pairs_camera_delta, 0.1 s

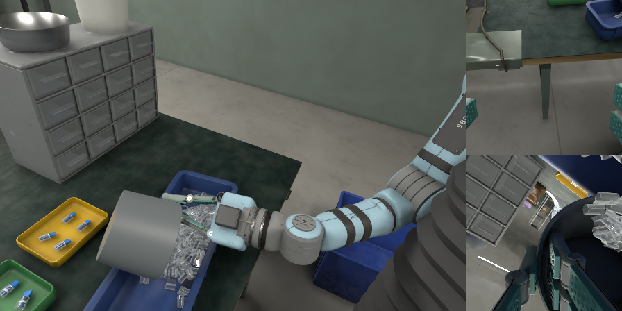R -112 88 524, -95 -18 27, -27 91 -31, 10. L 92 380 92, -74 19 64, 50 -48 72, 120. Camera 1291, 10 -79 -60

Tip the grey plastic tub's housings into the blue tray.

R: position x=-3 y=+12 z=-14 rotation rx=-0.1 ry=-3.1 rz=-0.1 grip=-9 | L: position x=+0 y=+0 z=+0
